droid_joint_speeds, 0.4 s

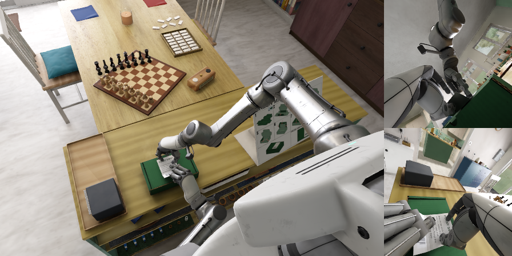R joints 72 33 -121 92 -5 -16 108, 546 10 826, -10 10 -99, 65 76 1, 21, tips 14 24 134, 17 73 134, 7 47 77, -11 44 68. L joints 4 6 -67 91 84 84 -98, 477 10 849, 83 37 -41, -46 3 -89, 15, tips 15 -28 133, 17 -71 135, 7 -46 74, -11 -45 66. Torso joints 844. Base. Camera 73 176 1779, 50 -29 -82, -43 -90 6

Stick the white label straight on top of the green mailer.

[0.00, 0.00, 0.00, 0.01, 0.00, -0.01, 0.00, 0.78, 0.000, 0.000, 0.000, 0.000, 0.000, 0.000, 0.000, -0.001, 0.003, 0.000, 0.000, 0.003, -0.04, 0.03, -0.07, 0.06, -0.02, 0.06, -0.03, 0.87, 0.002, -0.003, 0.002, -0.003, 0.001, 0.000, -0.002, 0.001, 0.003, 0.000, 0.002, 0.006, 0.001, 0.000, 0.000, 0.000]
